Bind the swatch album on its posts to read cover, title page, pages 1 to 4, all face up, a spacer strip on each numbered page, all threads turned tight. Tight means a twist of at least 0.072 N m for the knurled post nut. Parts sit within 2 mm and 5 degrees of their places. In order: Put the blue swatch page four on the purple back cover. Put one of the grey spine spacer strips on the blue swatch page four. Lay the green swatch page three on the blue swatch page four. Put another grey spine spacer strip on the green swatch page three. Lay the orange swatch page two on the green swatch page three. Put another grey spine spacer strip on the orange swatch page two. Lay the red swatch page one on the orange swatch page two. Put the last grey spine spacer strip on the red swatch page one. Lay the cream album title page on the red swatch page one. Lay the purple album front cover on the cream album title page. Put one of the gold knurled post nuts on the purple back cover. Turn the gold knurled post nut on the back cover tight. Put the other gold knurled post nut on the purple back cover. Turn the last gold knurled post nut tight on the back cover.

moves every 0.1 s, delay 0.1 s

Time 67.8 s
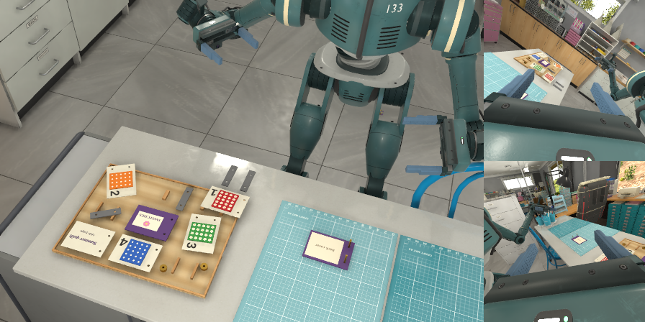C547 R499701535563509423423496437110e493741631 L592708461401507509506468595110e657753513

hold
B500499502
B499496506
B497493511
B496489517
B494485523
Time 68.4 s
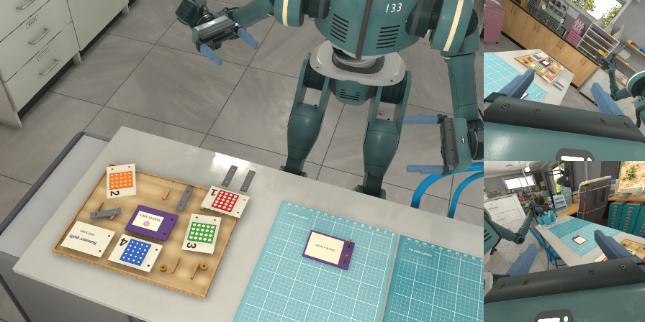C547 R499701535564509424424496435110e491741630 L592708462400507507504468595110e657753516

B493482529
B492479534
B492475539
B491472544
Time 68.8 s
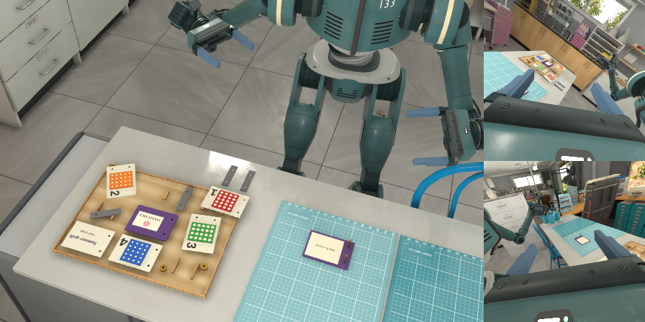C547 R497701532570509429429496429110e481741627 L596708468400507499497468595110e656753526

B490469548
B489468551
B489466554
B488464558
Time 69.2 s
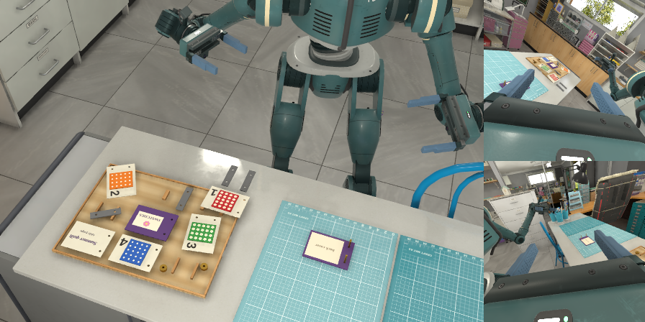C547 R494701527579509440440496420110e465741619 L601708477401507485483468593110e652753543

B488462560
B487460562
B487459563
B487459564
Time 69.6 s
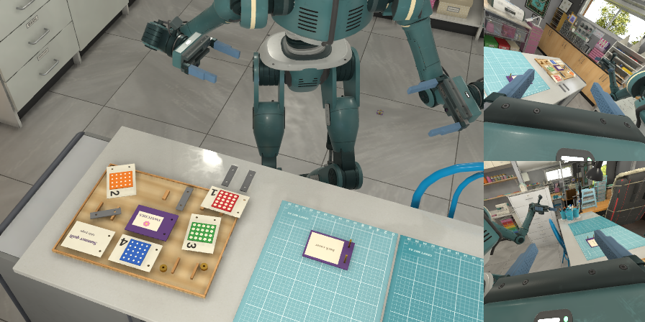C547 R492701521589509455455496411110e447741605 L606708490406507468467468589110e645753564

B488460564
B488460563
B488461561
B487462560
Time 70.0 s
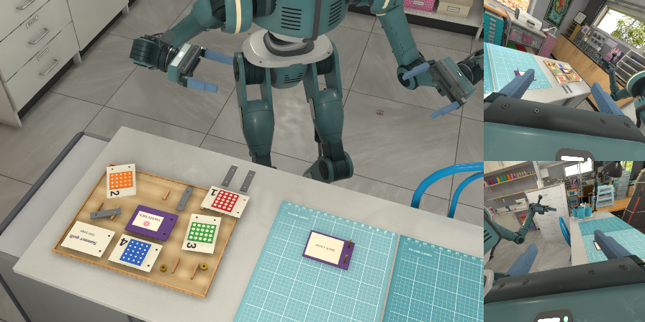C547 R490701513596509472473496404110e430741588 L609708505414507450451468581110e632753585

B488463559
B489465555
B489466553
B489469549
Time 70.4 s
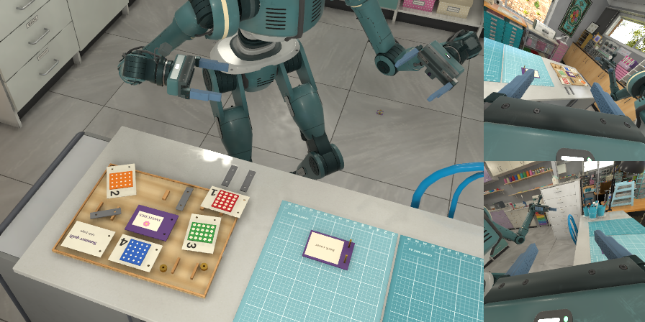C547 R490701506599509489490496401110e419741569 L608708519423507436438468571110e618753601

B490472544
B492475540
B493478536
B494481530
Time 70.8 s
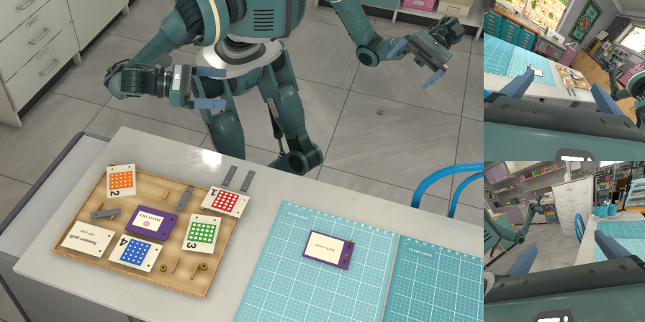C547 R491701500600509504505496400110e411741550 L606708530434507425428469561110e602753614

B494484525
B495488519
B497492513
B498496507
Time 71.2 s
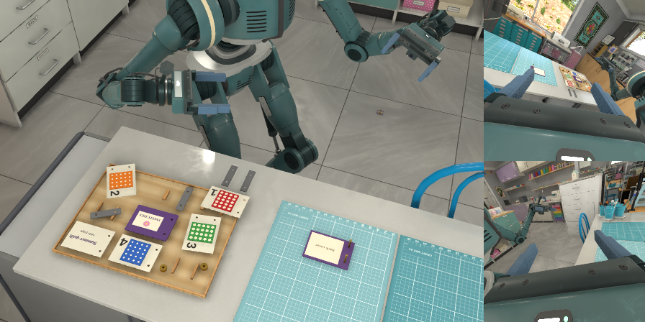C547 R492701497599509511511496401110e409741544 L605708535439507421424468557110e597753618

hold
hold
hold
hold
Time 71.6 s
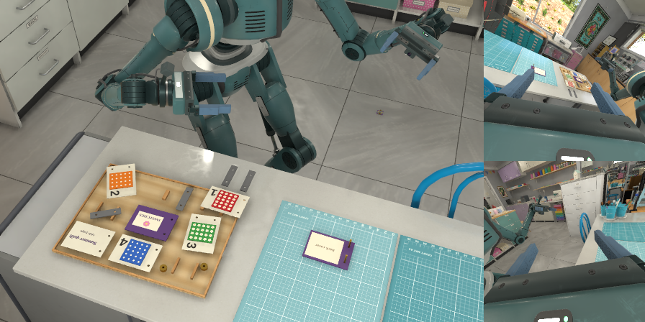C547 R492701497599509512512496401110e408741543 L604708536440507421423468556110e595753619

hold
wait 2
R502500500500499500500
R504500499500498499500
R506499498500497498500
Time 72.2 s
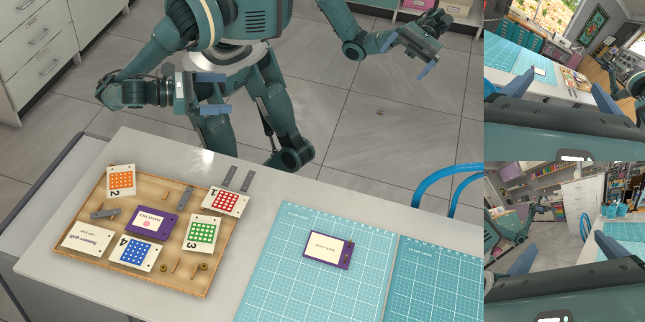C547 R493701497599509513513496401110e408741542 L604708536440507421423468556110e595753619

R508499498501496498500
R511499498501495498500
R513499497501494498500
R515500496501494498500
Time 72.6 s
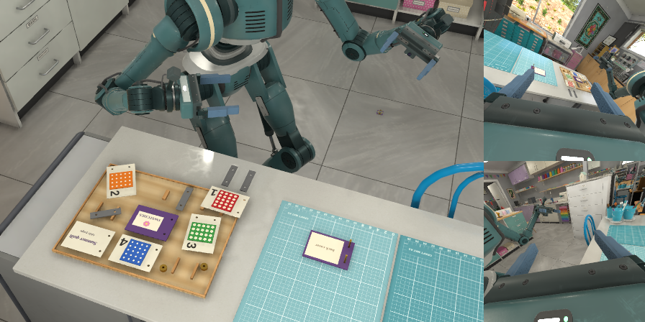C547 R497701496598505519519496402110e409741538 L604708536440507421423468556110e595753619

R517501496501493499500e507498479
R518501497501492499500
R520502496501492499500
R522504496501492500500
